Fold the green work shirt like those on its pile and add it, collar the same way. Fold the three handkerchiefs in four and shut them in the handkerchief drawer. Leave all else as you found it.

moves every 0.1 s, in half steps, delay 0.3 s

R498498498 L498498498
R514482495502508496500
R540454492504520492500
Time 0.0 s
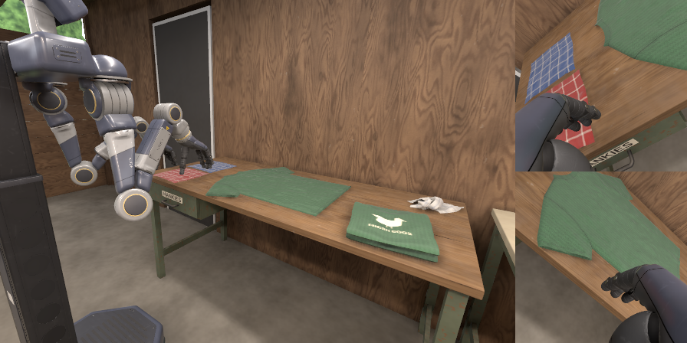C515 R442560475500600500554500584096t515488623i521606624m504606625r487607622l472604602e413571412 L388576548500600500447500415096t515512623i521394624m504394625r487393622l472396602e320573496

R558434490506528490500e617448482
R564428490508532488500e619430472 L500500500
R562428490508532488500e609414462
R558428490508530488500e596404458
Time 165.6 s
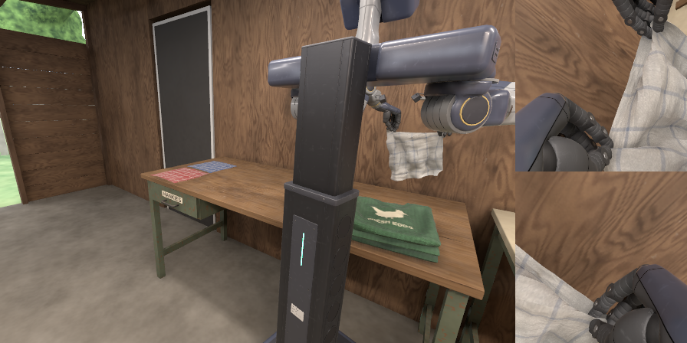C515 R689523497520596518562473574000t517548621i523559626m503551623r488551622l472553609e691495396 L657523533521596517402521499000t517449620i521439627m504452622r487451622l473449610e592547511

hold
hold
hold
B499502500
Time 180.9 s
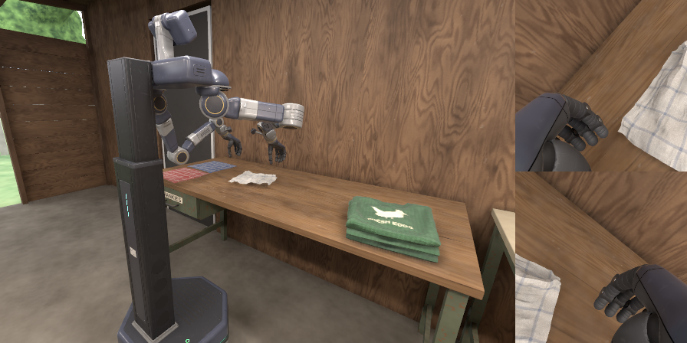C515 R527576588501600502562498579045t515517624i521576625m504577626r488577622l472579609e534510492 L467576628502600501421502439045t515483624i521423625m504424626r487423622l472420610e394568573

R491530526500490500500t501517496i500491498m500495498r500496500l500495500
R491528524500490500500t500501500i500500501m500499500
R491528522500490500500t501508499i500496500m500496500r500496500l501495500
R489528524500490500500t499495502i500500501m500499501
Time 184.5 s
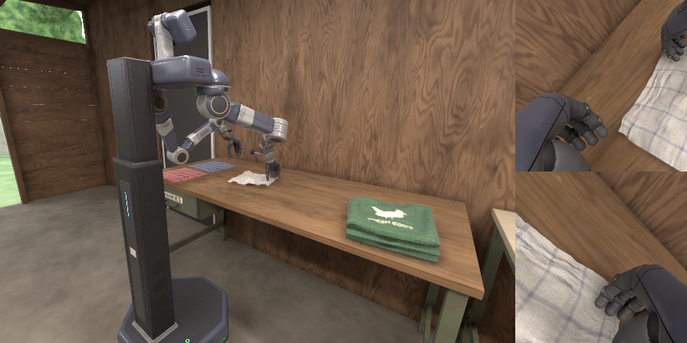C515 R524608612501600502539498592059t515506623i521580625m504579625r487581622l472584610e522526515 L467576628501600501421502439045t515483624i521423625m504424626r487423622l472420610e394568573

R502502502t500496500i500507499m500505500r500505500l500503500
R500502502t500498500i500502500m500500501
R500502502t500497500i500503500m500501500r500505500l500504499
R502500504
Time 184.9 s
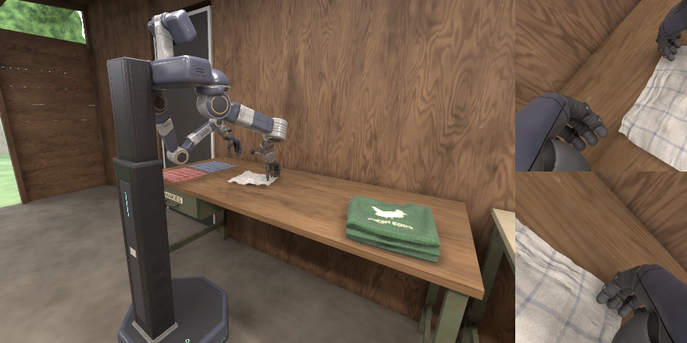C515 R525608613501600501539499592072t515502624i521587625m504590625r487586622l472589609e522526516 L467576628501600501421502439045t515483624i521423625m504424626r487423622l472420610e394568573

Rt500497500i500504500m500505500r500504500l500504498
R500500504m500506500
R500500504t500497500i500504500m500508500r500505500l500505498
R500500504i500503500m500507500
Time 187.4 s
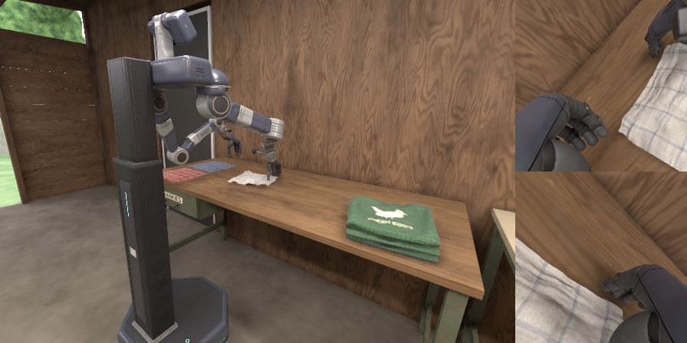C515 R526605618501600501539498592096t515491624i521605625m504606625r487603621l472601604e520525520 L468577628501600501420502441045t515483624i521423625m504424626r487423622l472420610e394568573

R490484490500484500500t500503500i500496500m500494500l500498501 L504510494500506500500t500499500r500501500
R488488488500480500500t500497498i500501499m500496500l500498501 L504510494500506500500
R491490486500480500500t500493498i500502498m500495500r500496500l500497501 L506510494500506500500m500501500
R491490486500480500500t500499499i500498499 L506510494500506500500i500501500
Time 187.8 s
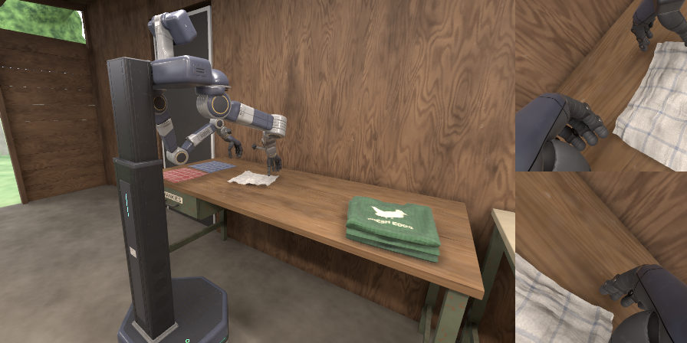C515 R526600617501600502535498594077t515505627i521595627m504599626r487598621l472598606e523522517 L469579627501600501417501444045t515483624i521424625m504424626r487423622l472422609e394568572

R488490488500480500500t500503500m500495500r500495500l500498501 L504510492500506498500t500499500i499500500r500501500l500501500
R488490488500482500500t500504500i500496500l500497501 L504510492500508498500i500501500
R489490486500482500500t500504500i500495500m500495500r500495500l500495502e506498488 L504510494500508500500m500501500r500501500
R489490486500480500500t500504500i500495500e506498488 L504510494500506500500t500499500
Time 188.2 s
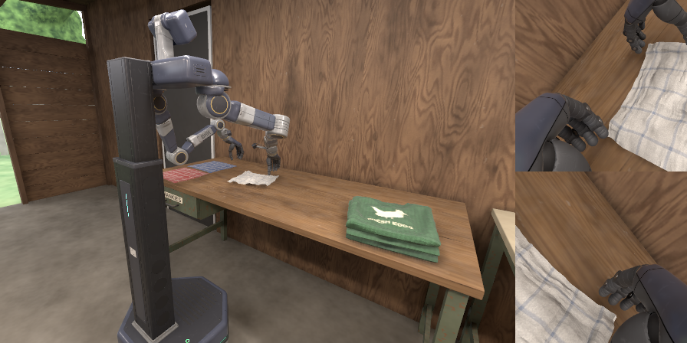C515 R524598615501600502520498598080t515499625i521595625m504593625r487594621l473595607e525522514 L470581626501600501415501448043t515482624i521424625m504424626r487424622l472421609e393569572

R490488488500480500500t500503500i500495500m500495500r500494500l500495501 L504510494500506500500r500501500l501501500
R490488488500480502500t500503500i500495500m500496500 L504510494500506500500i500501500
R491490486500480502500t500503500i500495500m500495500r500494500l500495500 L506510494502506500500i500499500m500501500r500501500
R490490488500480500500t500504500i500495500m500496500 L506510494502506500500t500495499i500502500m500502499
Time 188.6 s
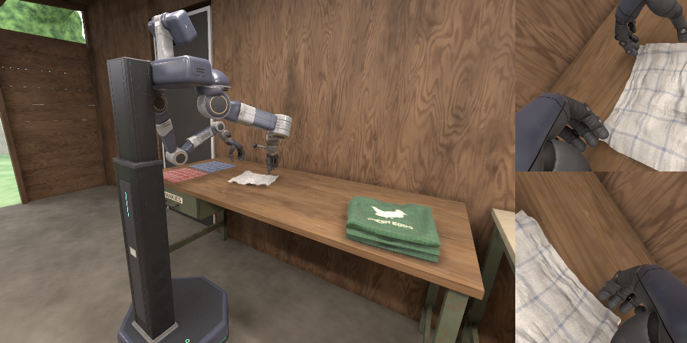C515 R522596612501600502503498600068t515505625i521589625m504587625r487587621l472589609e526522510 L471584625501600500412501453041t515481624i521425625m504425626r487425622l472422609e393569571

R488490488500480500500t500507500i500495500m500495500r500495500l500495500 L504510492500508500500t500499500m500501500r500501500l500501500
R488490488500482500500t500504500i500495500m500496500 L504510492500508500500t500496500m500501500
R489490486500482500500t500507500i500495500m500495500r500495500l500495500 L504510494500506500500t500501500i500499500m500499500r500501500l500501500
R489490486500480500500t500504500i500495500m500495500 L504510494500506500500i500501500m500501500
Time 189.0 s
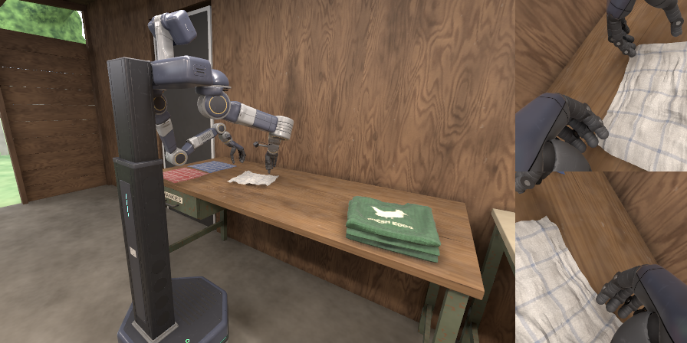C515 R520594610500600502490498599059t515508625i521583625m504582625r487582621l473584609e527523508 L473586624501600501410502457038t515479624i521426625m504427625r487426622l473423609e393569571

R488490488500480500500t500504500i500495500m500495500r500495500l500495500 L504510494500506498500t500501500i500500501r500501500l500501500
R490490488500480500500t500504500i500495500m500496500r500496500l500496500e500500500 L504510494500506498500i500501500
R490490488500482500500t500504500m500497500 L504510494500506500500
R494492492500490500500t500505500 L502506496500504500500
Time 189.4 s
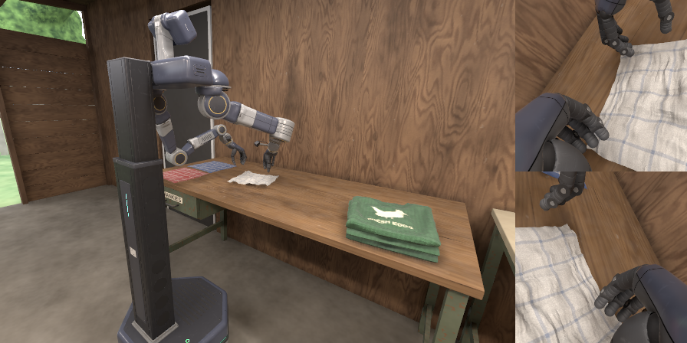C515 R518592607500600502475498597046t515515625i521577625m504576625r487577621l472578609e527525506 L474589623501600501408502462037t515479624i521427625m504427625r487427622l473424609e393569571

Rt500507498i500496499m500497499
Rt500502500i500499500m500500499
Ri500501500m500501500
B501500500
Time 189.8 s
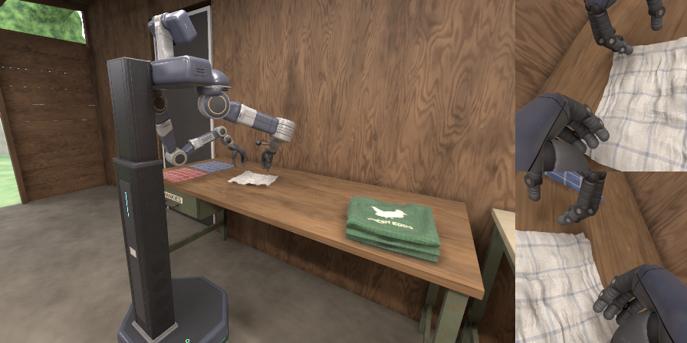C515 R517591605499600502465498594035t515522624i521572625m504572625r487573621l472575609e527525505 L475591622502600501406502465037t515479624i521428625m504428625r487427622l473425609e393569571

B508500500
B520500500
B531500500
B537500500
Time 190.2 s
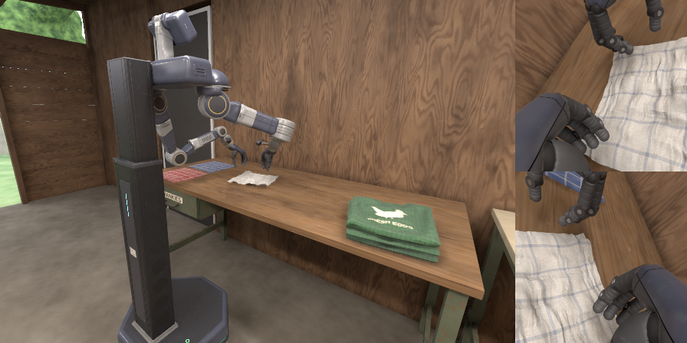C515 R517590606499600502465498594036t515521625i521572625m504573625r487573621l472575609e528525506 L475591622502600501406502465037t515479624i521428625m504428625r487427622l473425609e393569572

B537499500
B529499500
B516500500
hold
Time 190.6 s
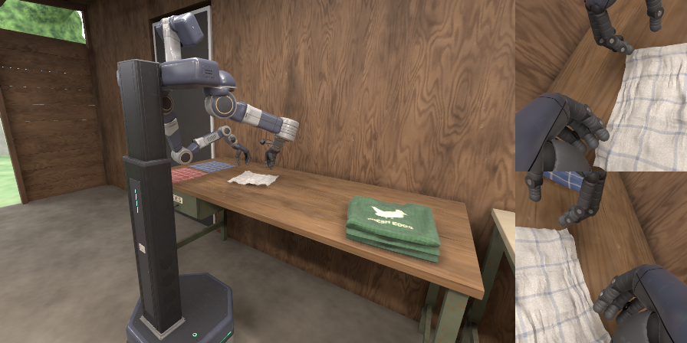C515 R526591617499600502466498594036t515521625i521573625m504573625r487573621l472575609e537525518 L484591634502600501406502465037t515479624i521428625m504428625r487427622l473425609e403569584

hold
hold
hold
hold
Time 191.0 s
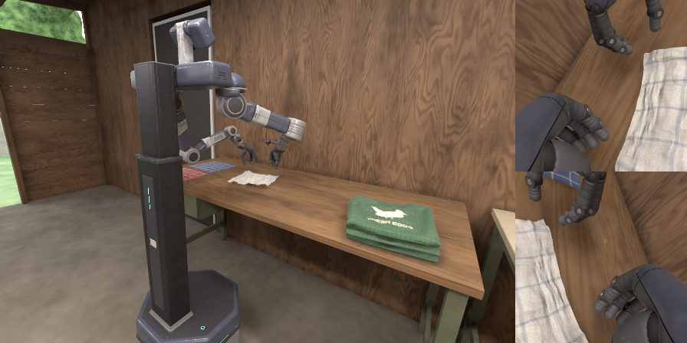C515 R529591621499600502466498594036t515521625i521573625m504573625r487573621l472575609e540524520 L488591638502600501406502465036t515479624i521428625m504428625r487427622l473425609e405569586

hold
hold
hold
hold
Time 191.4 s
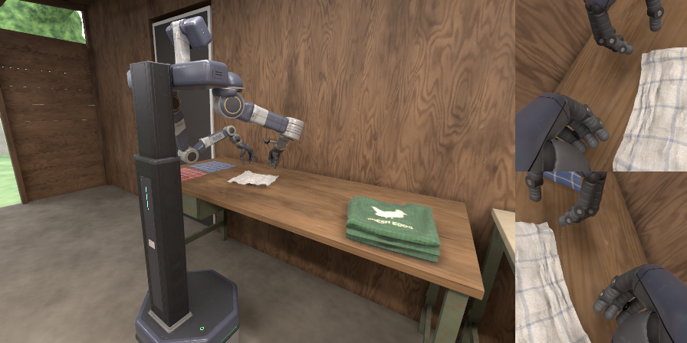C515 R529591621499600502466498594036t515521625i521573625m504573625r487573621l472575609e540525521 L488591638502600501406502465036t515479624i521428625m504428625r487427622l473425609e405569587

hold
R500514500 L500512502
R500526498 L498526502
R498530496 L496532500500502500500
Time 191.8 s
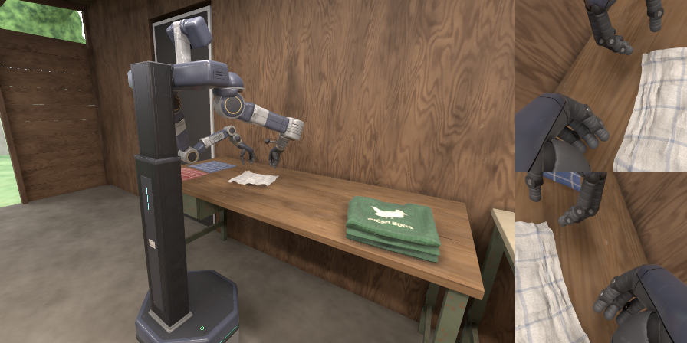C515 R529590621499600502466498594036t515521625i521573625m504573625r487573621l472575609e540525521 L487591638502600501406502465036t515479624i521428625m504428625r487427622l473425609e405569586

R498528496500502500500 L496530500
R500530496 L498528500
R500530496 L498530500500502500500
R500530496 L498530502
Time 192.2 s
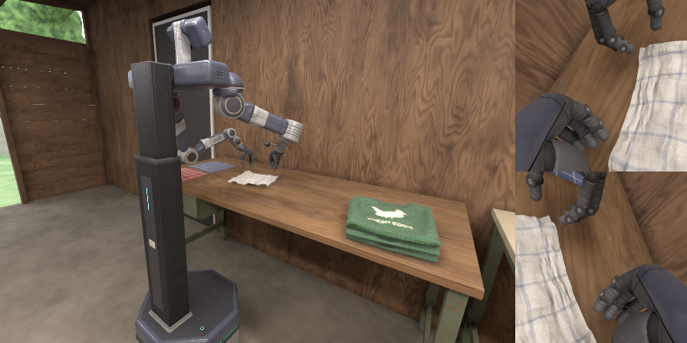C515 R529597621499600502466498594036t515521625i521573625m504573625r487573621l472575609e538528521 L487597638502600501406502466036t515479624i521428625m504428625r487427622l473425609e404570585

R500530498500502498500 L496530502
R500532498e490512510 L498530500
R498530498500500500500e490512510 L498530500
R498518498 L498520498
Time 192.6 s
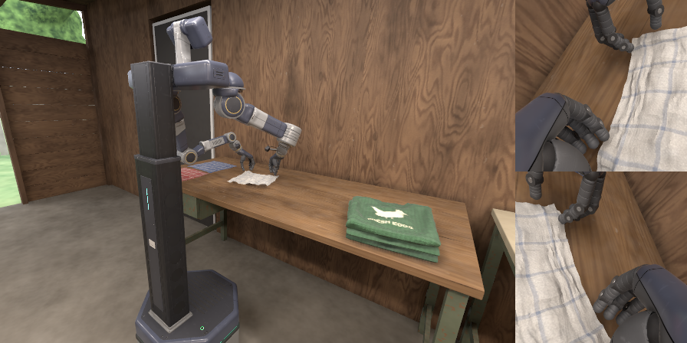C515 R530604621499600501467498594036t515521625i521573625m504573625r487573621l472575609e536532521 L487604639501600501406502467036t515479624i521428625m504428625r487427622l473425609e403571584

hold
hold
hold
Rt500504499i500499500m500499500r500495500l500495500 L500506498t501497500i500502500m500501500r500506500l500506500
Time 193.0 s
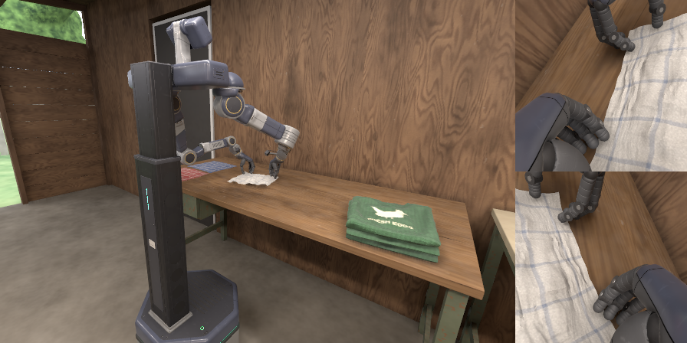C515 R530607620500600502467498594036t515521625i521573625m504573625r487573621l472575609e535534523 L487608639502600501406502467036t515478624i521428625m504428625r487427622l473425609e403571583

R496506500t501512497i500495499m500497499 Lt501487498i500507499m500504499
R494506500t502523494i500489498m500494499 L502506496t503474493i499513497m500507498
R492504500t503532489i500484496m500491498r500498500 Lt504463485i499519494m500511496r500502500l500503500
R494502500t504531486i499482494m500490497r500497500l500498500 L502504496t503472488i500516495m500510497r500503500l500504500
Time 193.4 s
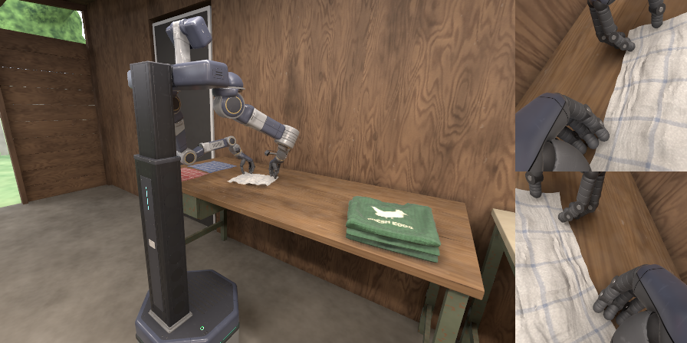C515 R530608620500600501467499594035t515522624i521572625m504572625r487570621l472572609e535534523 L487608639501600501406502467035t515478624i521429625m504428625r487430622l473428609e403571583

R494502498t502518492i499487496m500492498r500495500l500495500 Lt501490496i500509498m500506499r500505500l500505500
Rt501504500i500493499m500496500r500494500l500494500 L500500494t500499501i500506499m500502501r500505500l500505500
R494500500t498477509i501506503m500504503r500499500l500499500 L502500494t498522509i500494503m500495504r500499500l500499500
Ri501507503 Li500493503r500498500
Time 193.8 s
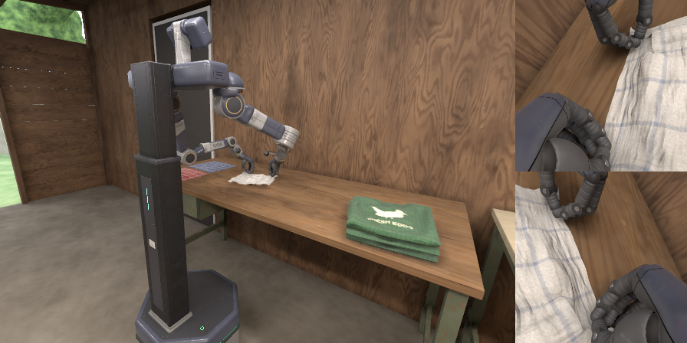C515 R529608621499600501467498594000t517552615i520559622m504560622r487565621l472568609e535534523 L488608639502600501406502467000t517449616i521442622m504441621r487436622l473434609e403571583

R494502500t499483506i501506503m500502502r500501500l501500500 L502502498t499515505i500494503m500498502r500499500l500499500
R494502500i500506503r500499500l500499500 L502504496m500499501r500501500
R494504500t500498502i500501502m500498501r500497500l500497500 L502504496t500502501i500499501m500501501r500503500l500503500
R494504500t501506499i500498500m500499500r500494500l500494500 L502504496t500496500i501500500m500500499r500506500l500506500
